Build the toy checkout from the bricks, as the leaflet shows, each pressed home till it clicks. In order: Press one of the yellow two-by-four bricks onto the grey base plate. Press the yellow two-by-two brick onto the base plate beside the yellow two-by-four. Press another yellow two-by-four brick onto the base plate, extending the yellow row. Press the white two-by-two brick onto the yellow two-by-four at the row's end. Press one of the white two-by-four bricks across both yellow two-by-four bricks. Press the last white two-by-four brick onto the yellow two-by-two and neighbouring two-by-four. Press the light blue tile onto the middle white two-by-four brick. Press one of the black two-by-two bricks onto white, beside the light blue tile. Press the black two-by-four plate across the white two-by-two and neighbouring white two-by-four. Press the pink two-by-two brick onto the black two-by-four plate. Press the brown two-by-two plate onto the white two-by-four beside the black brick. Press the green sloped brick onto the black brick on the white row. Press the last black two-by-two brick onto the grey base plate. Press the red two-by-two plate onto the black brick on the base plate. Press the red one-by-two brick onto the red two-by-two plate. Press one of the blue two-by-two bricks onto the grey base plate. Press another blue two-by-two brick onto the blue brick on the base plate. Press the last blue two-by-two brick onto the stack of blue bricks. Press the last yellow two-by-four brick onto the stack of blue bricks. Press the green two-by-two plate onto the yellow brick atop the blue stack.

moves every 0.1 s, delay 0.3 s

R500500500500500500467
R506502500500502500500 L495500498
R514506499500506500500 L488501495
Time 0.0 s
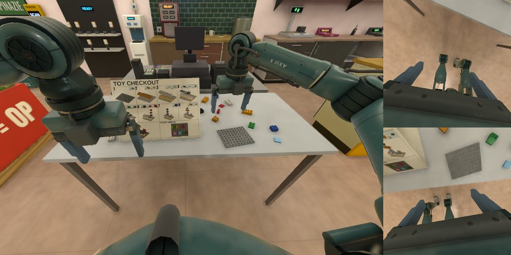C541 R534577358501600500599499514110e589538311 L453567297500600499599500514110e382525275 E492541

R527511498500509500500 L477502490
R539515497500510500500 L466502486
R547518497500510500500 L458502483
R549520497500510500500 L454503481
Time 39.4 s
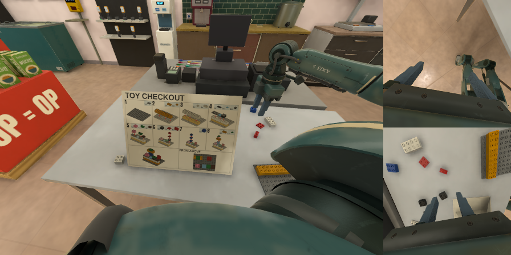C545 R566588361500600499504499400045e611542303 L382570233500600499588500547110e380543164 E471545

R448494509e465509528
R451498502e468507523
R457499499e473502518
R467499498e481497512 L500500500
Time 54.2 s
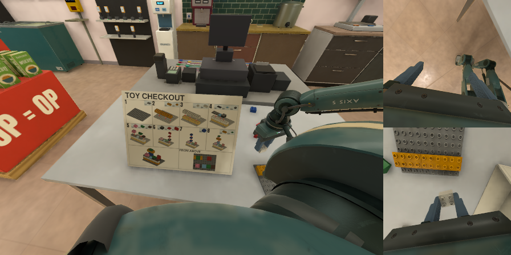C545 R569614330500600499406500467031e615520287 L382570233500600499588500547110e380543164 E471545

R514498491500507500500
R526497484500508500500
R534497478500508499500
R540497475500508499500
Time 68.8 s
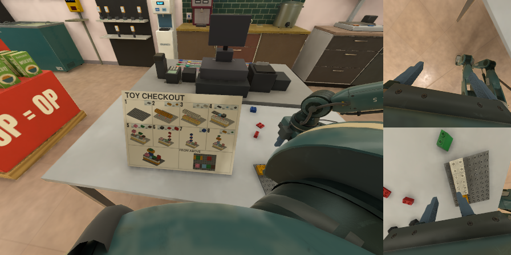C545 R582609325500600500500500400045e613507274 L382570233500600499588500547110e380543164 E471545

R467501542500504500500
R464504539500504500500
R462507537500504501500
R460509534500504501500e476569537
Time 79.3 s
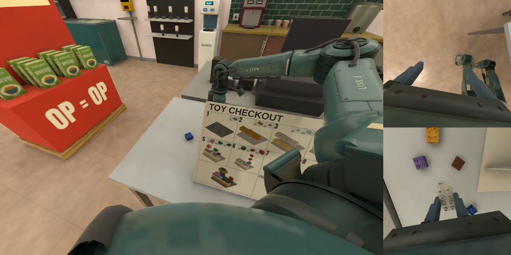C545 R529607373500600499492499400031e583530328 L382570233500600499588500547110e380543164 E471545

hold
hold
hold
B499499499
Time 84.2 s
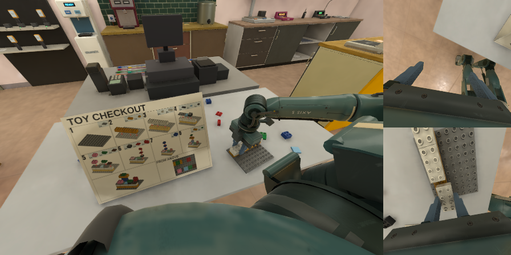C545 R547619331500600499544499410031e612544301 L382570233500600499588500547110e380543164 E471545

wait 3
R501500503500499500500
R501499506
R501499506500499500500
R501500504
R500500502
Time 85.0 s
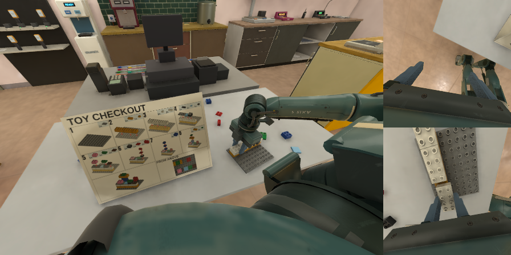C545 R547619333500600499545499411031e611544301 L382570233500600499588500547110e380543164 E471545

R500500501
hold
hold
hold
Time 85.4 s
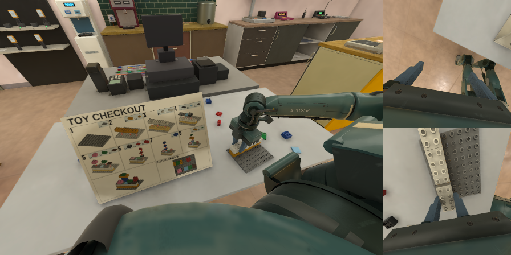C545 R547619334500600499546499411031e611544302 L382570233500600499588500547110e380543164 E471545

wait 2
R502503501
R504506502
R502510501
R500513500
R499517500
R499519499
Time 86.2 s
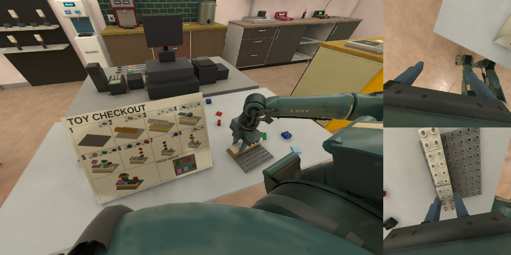C545 R548620334500600499546499411031e611544302 L382570233500600499588500547110e380543164 E471545

R500520499
R500520499500500500500
R500502502
hold
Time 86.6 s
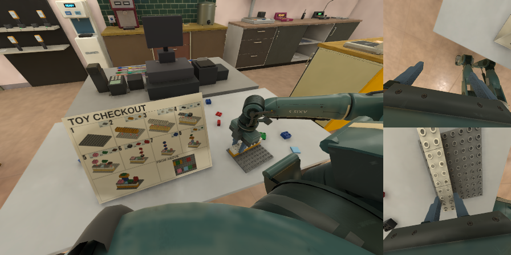C545 R548621335500600500546499411031e611544304 L382571233500600500588500547110e380543164 E471545

hold
hold
hold
hold
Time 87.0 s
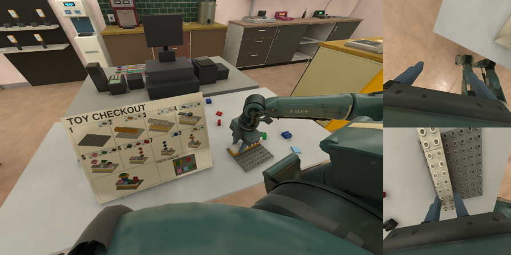C545 R548621335500600500546499411031e611544302 L382570233500600499588500547110e380543163 E471545

R500502500500500500514
hold
hold
R500501500
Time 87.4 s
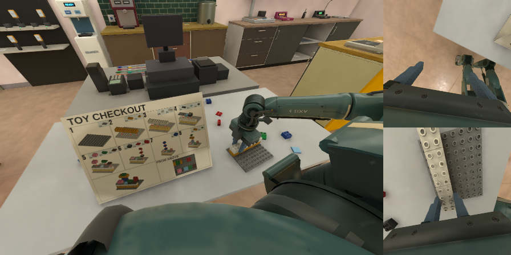C545 R548621335500600500546500411031e611544303 L382570233500600499588500547110e380543164 E471545

R500497499
R501488500
R507480501500502500500
R523479502500506500500
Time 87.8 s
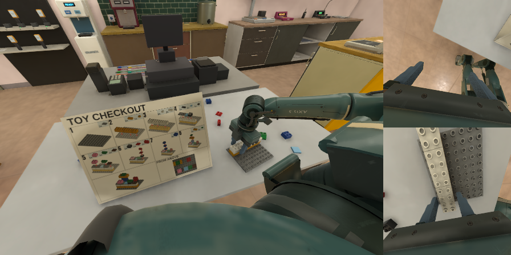C545 R548622335500600500546499411045e611544303 L382570233500600499588500547110e380543164 E471545

R539483502499509500500
R550489503499511500500
R553495504500511500500
R554499504500510500500e511512461
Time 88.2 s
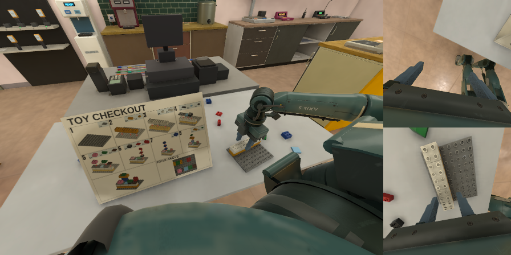C545 R554614336500600500541499409045e614545297 L382570233500600499588500547110e380543164 E471545

R554500504500510499500e507512467
R554500504500511499500e505509471
R554500504500511499500e503506477
R554500504500510500500e502504481
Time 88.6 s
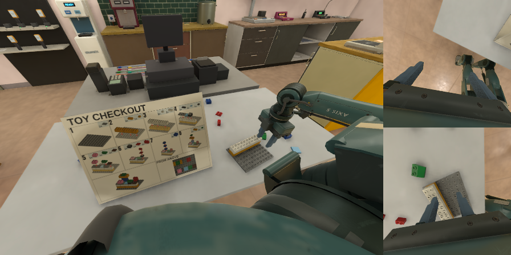C545 R576612337500600499527499404045e620550280 L382571233500600499588500547110e380543164 E471545

R553501504500510500500e501504486
R551503504500511500500e501502489
R546506503500511499500e500502495
R538509503500510499500
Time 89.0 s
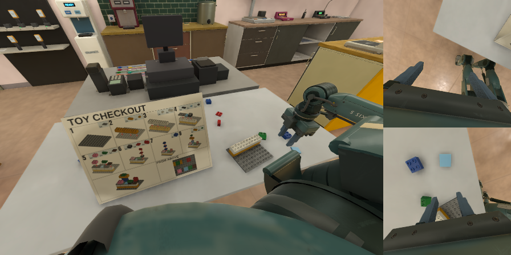C545 R599612339500600499511499401045e622553269 L382571233500600499588500547110e380543164 E471545

R527512503500509499500
R514514501500506500500
R504511500500503500500
R500506500
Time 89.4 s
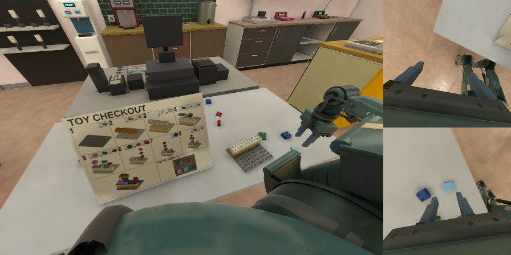C545 R617616340500600499496499400045e622554266 L382571233500600499588500547110e380543163 E471545

hold
hold
R497505498501500499500
R494512496501501499500
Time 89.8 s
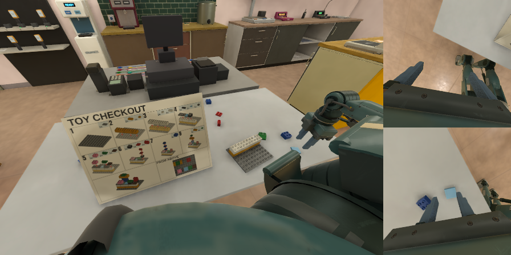C545 R619619340500600498492498400045e622554267 L382571233500600499588500547110e380543163 E471545

R493518495e500504496
R495520496500501500500e499507500
R497517498500501500500e499505501
R499511499
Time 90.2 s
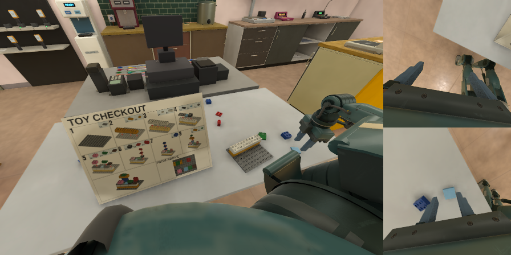C545 R617623339501600499491499400045e622554266 L382571233500600499588500547110e380543164 E471545

R500506499
R500502500
hold
R500500500500500500460
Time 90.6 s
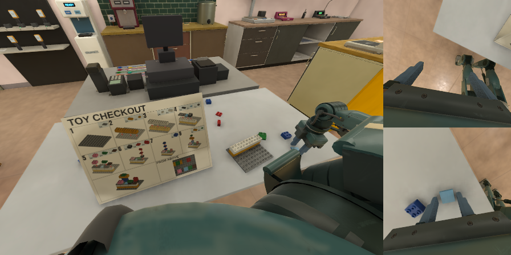C545 R616629338501600499490500400045e621555266 L382571233500600499588500547110e380543163 E471545

R500500500500500500460
R500500500500500500460
R500500500500500500464
hold
hold
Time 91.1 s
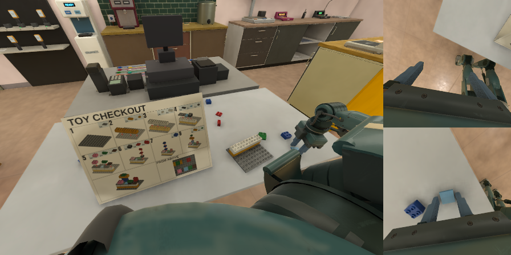C545 R616629338501600500490500400036e621555266 L382571233500600499588500547110e380543163 E471545

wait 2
R500491500
R499482500
R493472500500498500500
R484467500500495500500e501497497
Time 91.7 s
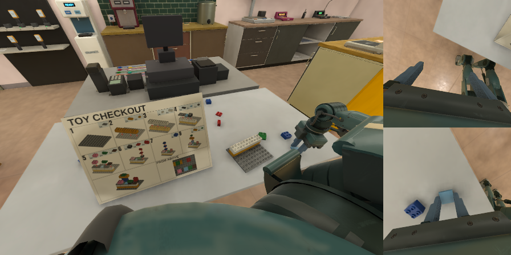C545 R616629338501600499490500400031e621555266 L382571233500600499588500547110e380543163 E471545

R470472501500492500500e500499503
R457482502499489500500e500498509
R450489503500488500500e499496516
R448493502500488500500e498496520
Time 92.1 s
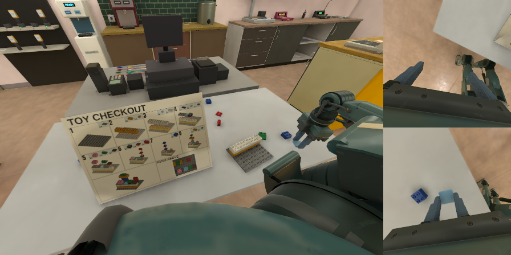C545 R611616338501600500495500400031e622553265 L382571233500600499588500547110e380543164 E471545

R448495502500488501500e497496523
R448496502500487501500e496493527
R449497502500487501500e493492532
R451497502500488500500e492492533
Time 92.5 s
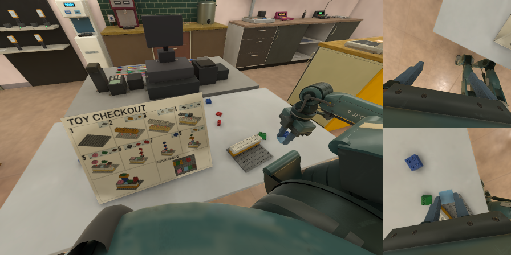C545 R591612339501600500512500401031e622553270 L382571233500600499588500547110e380543164 E471545

R456499502500488500500
R462503502500488500500
R470507501499488501500
R479510501499489501500
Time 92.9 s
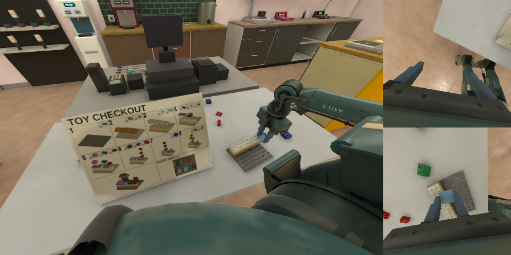C545 R570611340501600500530500405031e619549283 L382571233500600499588500547110e380543164 E471545

R489512501500493501500
R497511501501497500500
R500506500
hold
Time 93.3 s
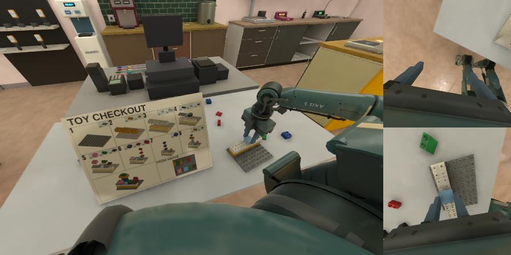C545 R559614341501600499545499411031e615546294 L382571233500600499588500547110e380543164 E471545

hold
hold
R501500500
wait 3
R502503502
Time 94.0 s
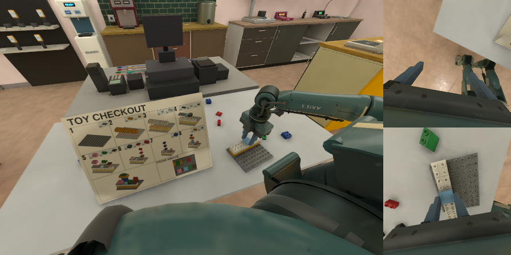C545 R559616341501600500546500411031e615545295 L382571233500600499588500547110e380543164 E471545

R504506503
R504506502
hold
hold
hold
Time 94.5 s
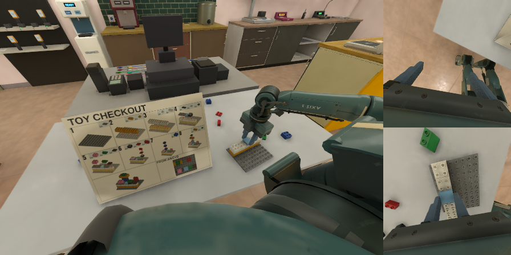C545 R559617342500600500546500411031e615545295 L382571233500600499588500547110e380543164 E471545

R503505501500500500500
hold
hold
hold
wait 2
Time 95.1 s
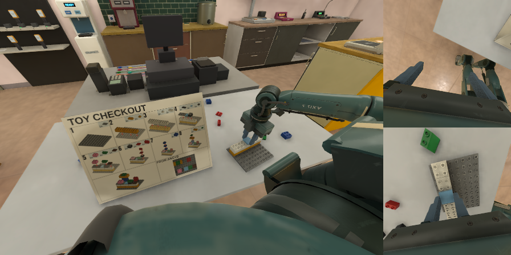C545 R559616342500600500546500411031e615545295 L382571233500600499588500547110e380543164 E471545

R502505501500501500500
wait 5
R500501500
R498498499
R498497499
hold
hold
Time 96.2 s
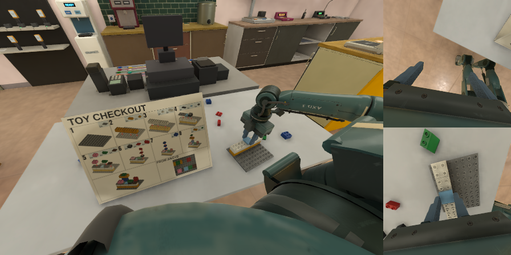C545 R559616342500600500546500411031e615545295 L382571233500600499588500547110e380543164 E471545

hold
hold
hold
hold
R500503500
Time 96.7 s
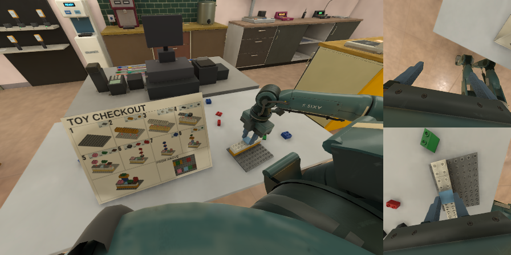C545 R559616341500600500546500411031e615545295 L382571233500600499588500547110e380543164 E471545

R501506500
R501511500
R501514500
R501516500
R501518500
R501519500
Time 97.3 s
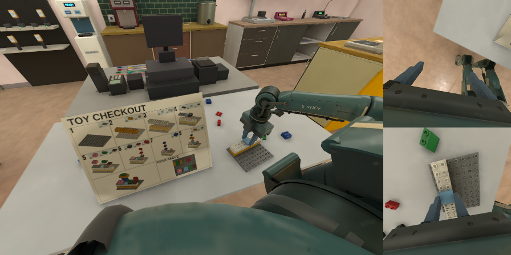C545 R559617341500600500546500411031e615545295 L382571233500600499588500547110e380543164 E471545

hold
hold
R501513500
R501508500
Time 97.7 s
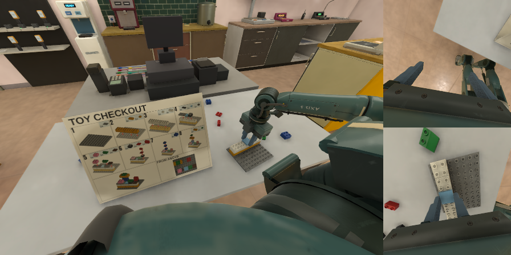C545 R559618342500600501546501411031e615545296 L382571233500600500588500547110e380543165 E471545

R501504500
R501502500499500500514
R501501500
R500500500
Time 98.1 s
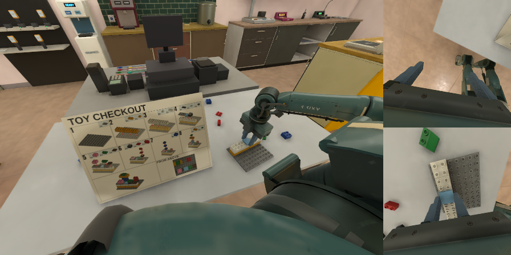C545 R559617341500600500546500411031e615545295 L382571233500600499588500547110e380543164 E471545

hold
R499498500
R498491502500499501500
R495482505500498501500
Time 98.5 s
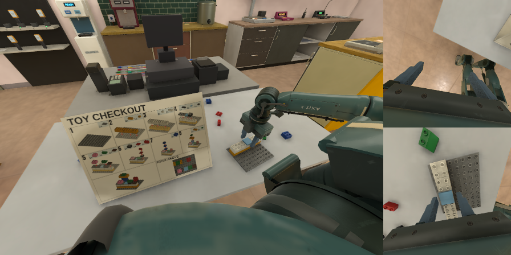C545 R559618341500600500546500411045e615545295 L382570233500600499588500547110e380543164 E471545

R484478516500496500500
R472478528500495500500
R463483536500494500500
R459489538500494500500e463482546
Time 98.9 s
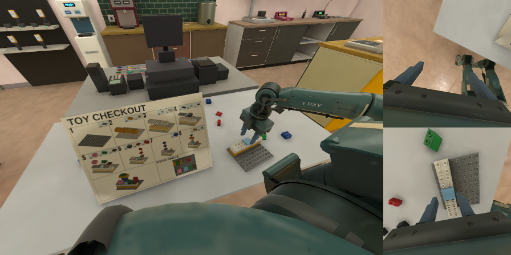C545 R558613343499600500547500412045e615545295 L382571233500600499588500547110e380543164 E471545

R455494535500494500500e458482545
R453497532500495500500e456485540
R450503527500494500500e453490536
R449506524501494500500e451494532
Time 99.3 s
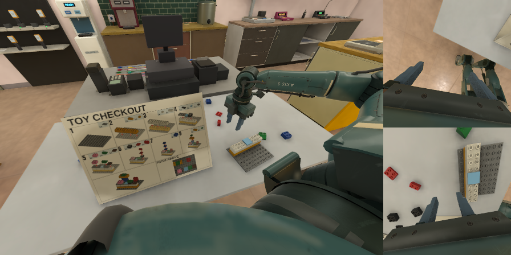C545 R542607358500600499555499416045e604540312 L382571233500600499588500547110e380543164 E471545

R449510520501494500500e451497527
R451513517500495501500
R460517514500494501500
R470519510501494500500
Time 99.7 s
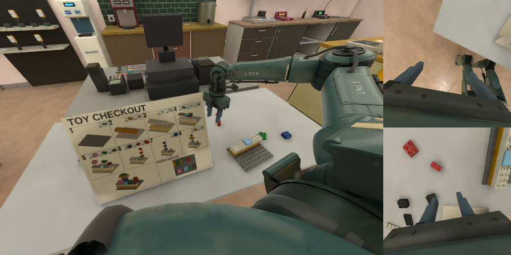C545 R522608369501600499561499421045e584534328 L382571233500600499588500547110e380543164 E471545

R484518506501496500500
R494515502
R499509501
R500503500
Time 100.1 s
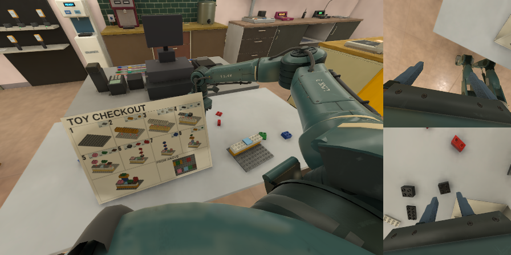C545 R506615374501600499568499426045e567536335 L382570233500600499588500547110e380543164 E471545

hold
hold
hold
hold
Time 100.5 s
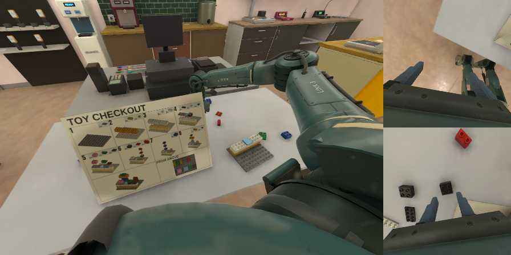C545 R506618375500600499568499427045e564538336 L382570233500600499588500547110e380543164 E471545

R501500500
R501500501
hold
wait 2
R503506502
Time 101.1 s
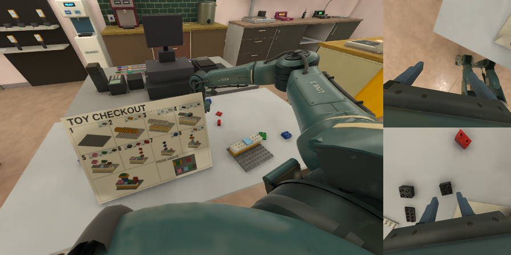C545 R506618375500600500568500427045e565538336 L382570233500600499588500547110e380543164 E471545

R506512505
R506519505
R504521503
R502518501
R500512501
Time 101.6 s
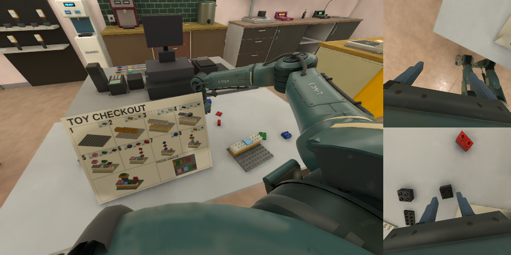C545 R508621376500600499568499427045e565540336 L382571233500600499588500547110e380543164 E471545

R500506500
hold
R500500500
R500500501500500500460
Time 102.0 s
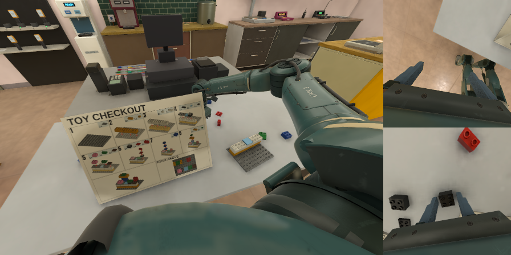C545 R508628377500600499568499427045e564543336 L382571233500600499588500547110e380543164 E471545

R500500500500500500460
R500500500500500500460
R500499500500500500465
hold
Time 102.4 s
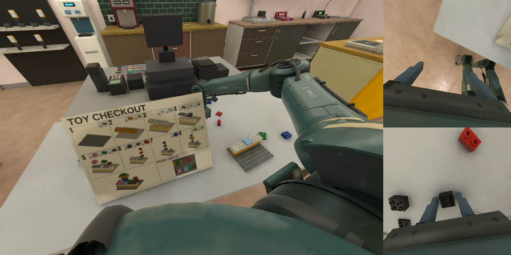C545 R508628377500600499568499427040e563543337 L382571233500600499588500547110e380543164 E471545

hold
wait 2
R500490500
R501479501
R506467505500501500500
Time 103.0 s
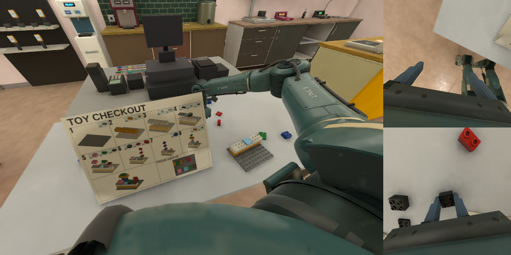C545 R508628377500600499568499427031e563543337 L382571233500600499588500547110e380543164 E471545

R516463510499503500500
R528469520499504500500
R539480524500504500500e517491494
R545488510500505500500
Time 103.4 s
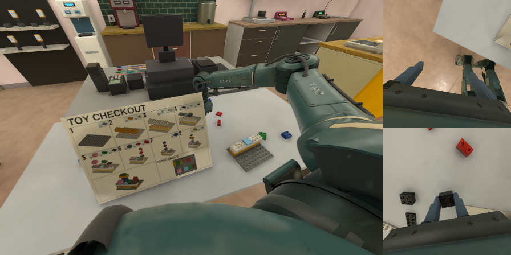C545 R510618378500600500567500426031e566540336 L382571233500600499588500547110e380543164 E471545

R546491491500505500500
R540494470500505499500
R532496457500505499500
R525498450500504500500
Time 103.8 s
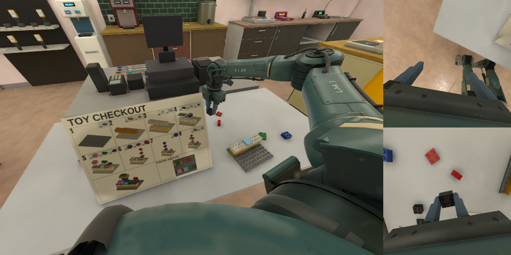C545 R526610384500600499562499422031e574536333 L382571233500600499588500547110e380543163 E471545

R522499448500504500500
R521500448499505500500
R520501449499505500500
R519503453499505499500
